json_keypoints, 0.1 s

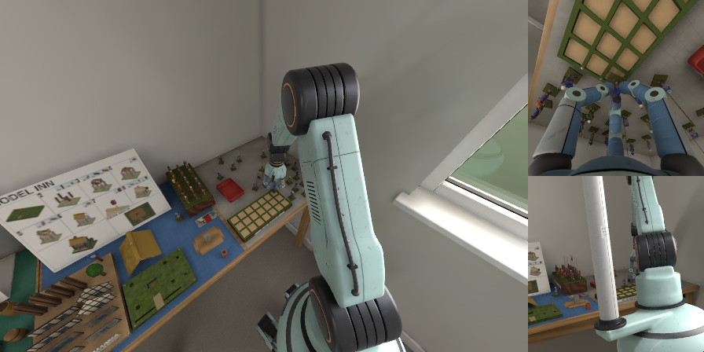R 413 -233 73, 3 0 -100, 100 9 3, 8, tips 0 -11 146, 11 6 146, -11 5 146. Base. Head -41 46. Camera 34 157 698, 53 -45 -72, -65 -76 0
{"arm": {"points": [409.0, -232.5, 192.8, 398.9, -234.3, 72.4, 426.8, -231.8, 73.3], "thumb": [0.0, -11.4, 145.5], "index": [11.2, 5.9, 145.9], "middle": [-11.0, 5.1, 145.8]}, "base": [0.0, 0.0, 0.000], "head": [-0.713, 0.801]}

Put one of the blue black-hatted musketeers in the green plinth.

{"arm": {"points": [405.9, -227.0, 183.7, 400.6, -230.4, 63.5, 420.5, -229.5, 64.2], "thumb": [0.0, -6.2, 143.0], "index": [8.2, 1.4, 143.6], "middle": [-10.3, 4.0, 145.2]}, "base": [-0.2, 0.1, 0.000]}
